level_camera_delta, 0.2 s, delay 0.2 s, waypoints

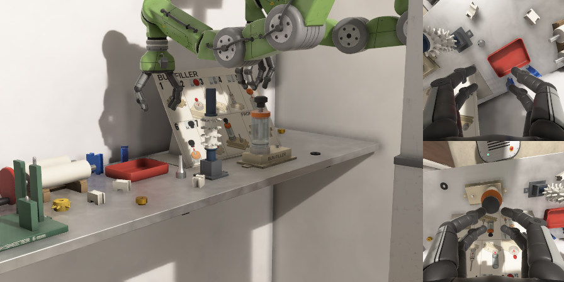R 127 231 1918, 0 100 0, -74 0 -67, 25, tips 20 -20 144, 18 21 145, -18 21 145, -18 -21 145. L -146 270 1787, 0 100 0, -96 0 -27, 60, tips 18 38 147, 18 -38 147, -18 -37 147, -18 37 147. Base. Camera 466, 0 20 98, 100 0 0

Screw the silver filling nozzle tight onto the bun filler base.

R456454532500500500507t499496503i500503502m500501500r500497502 L499501500500500500501t500500500i500500500m500500500r500500500 B500500500
